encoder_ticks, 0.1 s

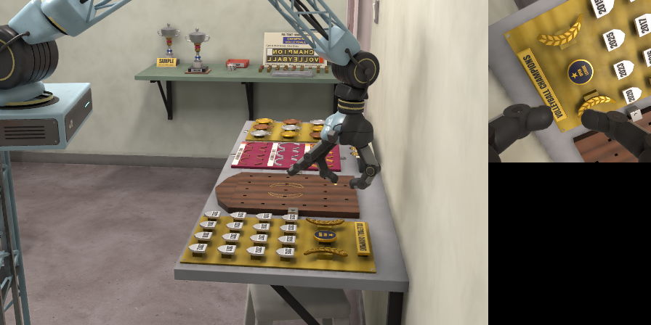R joints 22 54 29 89 -30 49 -124, 791 -37 153, -5 2 -100, -78 62 6, 30, tips 0 -30 159, 30 122 159, 0 23 159, -30 122 159. Torso joints 587. Base. Camera 469 -1408 651, 6 95 -30, 100 -7 0
2303,2663,2378,3056,1706,2601,641,30,0,-30,159,30,122,159,0,23,159,-30,122,159,587,0,0,2048

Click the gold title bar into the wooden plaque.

2302,2696,2383,3028,1680,2606,583,30,0,-28,158,30,125,156,0,25,160,-30,125,156,587,0,0,2048
